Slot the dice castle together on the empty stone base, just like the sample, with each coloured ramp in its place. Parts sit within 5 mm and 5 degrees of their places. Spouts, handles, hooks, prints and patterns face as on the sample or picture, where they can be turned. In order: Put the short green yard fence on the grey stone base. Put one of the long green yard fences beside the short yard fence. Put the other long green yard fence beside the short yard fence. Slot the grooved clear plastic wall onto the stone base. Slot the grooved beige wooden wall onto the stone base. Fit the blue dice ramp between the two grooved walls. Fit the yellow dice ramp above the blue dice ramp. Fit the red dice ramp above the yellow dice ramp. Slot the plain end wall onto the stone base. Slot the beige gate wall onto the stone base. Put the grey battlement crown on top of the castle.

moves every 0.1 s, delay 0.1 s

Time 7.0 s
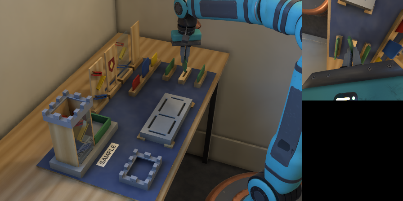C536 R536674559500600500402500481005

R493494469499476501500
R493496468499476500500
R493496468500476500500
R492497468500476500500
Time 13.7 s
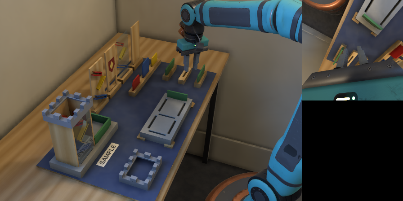C536 R543675550500600499406500466028

R518502525501524500500
R518503525501524500500
R518505524500524500500
R517507523500523499500
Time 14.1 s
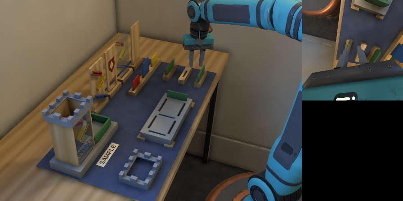C536 R549676559499600500400499495028

R516510522500523499500
R514511520500523499500
R512512516500523500500
R510515512501520500500
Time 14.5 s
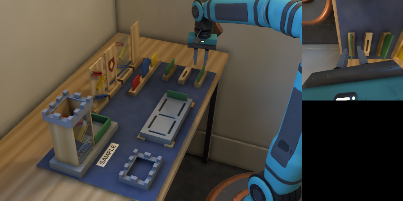C536 R554680566500600499403500522028

R507521508501515500500
R505525505501510500500
R502527502
R501524500
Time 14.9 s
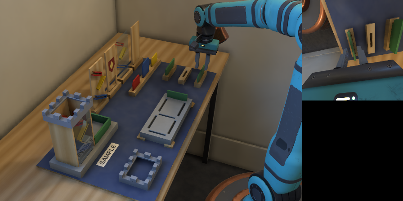C536 R556689569500600500407500537028

R500518499
R501511499
hold
hold
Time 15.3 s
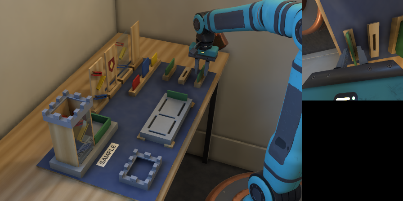C536 R556694569500600500407500537028

hold
R500498499500500500472
hold
hold
hold
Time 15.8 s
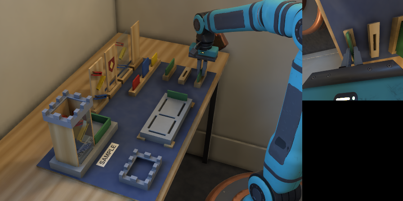C536 R556694569500600500407500537005

hold
R500494499
R500489499
R500480498
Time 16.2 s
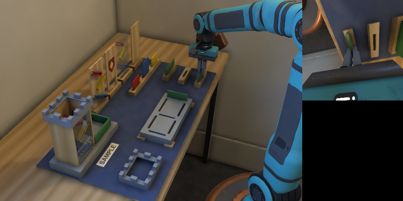C536 R556693569500600500407500537005

R500474497500500500500
R497469490
R493469481
R486471467
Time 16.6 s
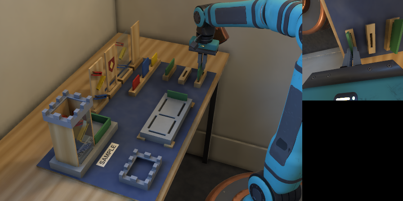C536 R555683567500600500407500537005

R482476454
R477481444
R475484439
R474487437
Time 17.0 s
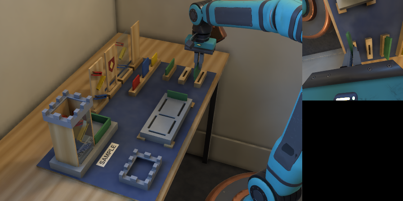C536 R548676549500600501407500537005

R474490435
R474494435
R474498435
R475505439
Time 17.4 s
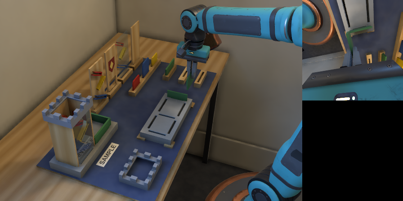C536 R539674527501600501407500537005

R477512445
R483520459
R489524473
R495523486
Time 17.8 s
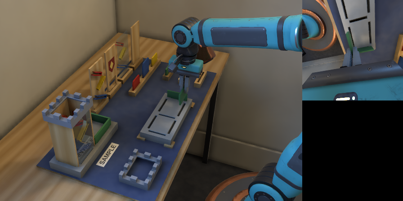C536 R532680512500600500407500537005

R498517494
R500509498
hold
hold
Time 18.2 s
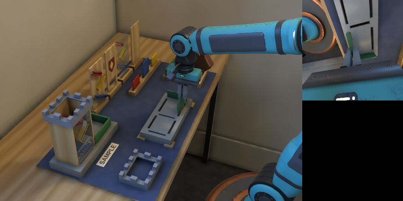C536 R532684510500600500407500537005

hold
hold
hold
R501500500
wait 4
R501501500
R502504500
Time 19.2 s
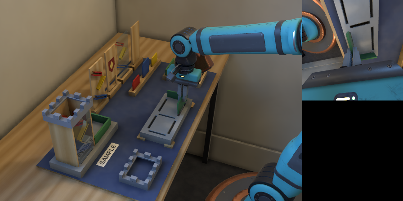C536 R532685510500600500407500537005

R502506500
R502506500
R500504500
R499503500
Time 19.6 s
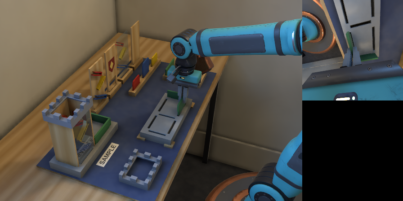C536 R532687511500600500407500537005

hold
R501501498
hold
R502501499
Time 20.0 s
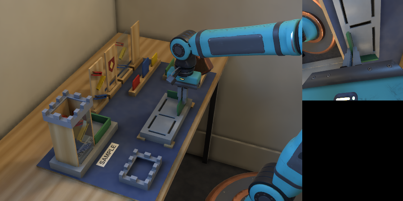C536 R532688510500600500407500537005

R502500500
R502500501
R501501501
R501503500
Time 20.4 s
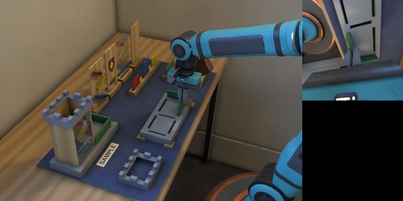C536 R532688511500600500407500537005

R501506500
R501507500
R501507500
R501506500
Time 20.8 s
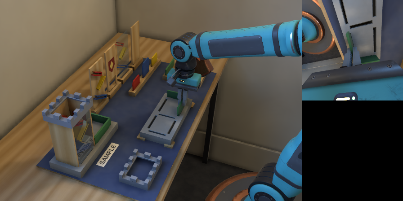C536 R532690511500600500407500537005

R501506500
R501506500
R501505500
R501503500
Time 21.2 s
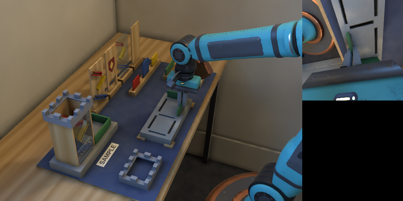C536 R532692511500600500407500537005

hold
hold
R501499500
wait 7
R501499500500500500523
hold
hold
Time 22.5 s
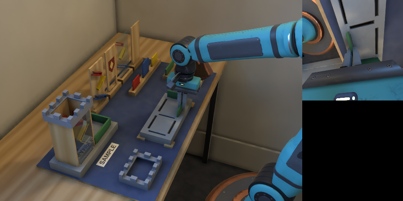C536 R532693511500600500407500537017

hold
hold
R501495499
R501490499
R501481499
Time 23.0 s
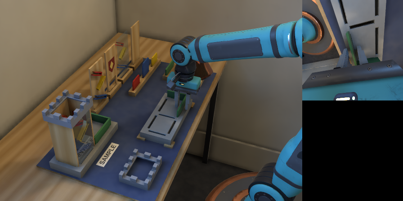C536 R532692511500600500407500537028

R500475502
R499473510
R498475521
R497481536
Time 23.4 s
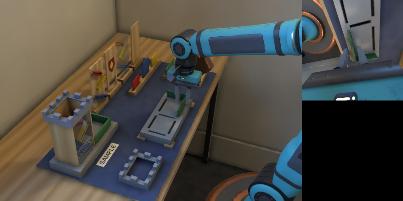C536 R532684512500600500407500537028

R495486547
R494492557
R494495563
R494497566
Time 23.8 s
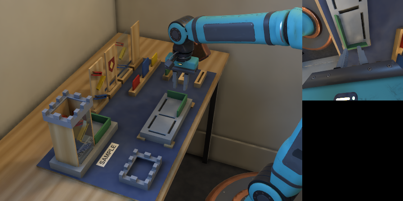C536 R530680529500600499407500537028

R494498567
R493499567
R493500567
R493502566
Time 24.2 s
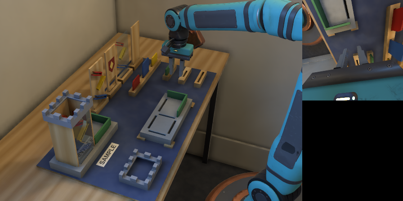C536 R527680552500600499407500537028

R493504564
R494507558
R495510550
R497517535
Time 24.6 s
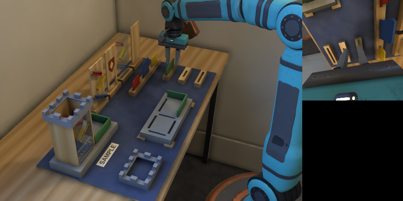C536 R524682574500600499407500537028

R498522521
R499525509
R500524503
R500518500
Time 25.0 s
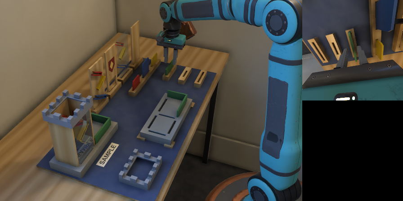C536 R523690581500600499407500537028

R500512499
hold
hold
hold
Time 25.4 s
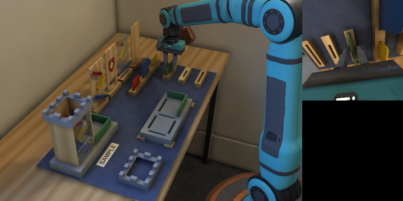C536 R523694582500600500407500537028

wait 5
R500498498500500500472
hold
hold
hold
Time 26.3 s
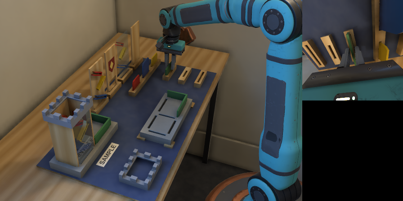C536 R523694581500600500407500537005

hold
hold
R501497499
R501492499
R501485499
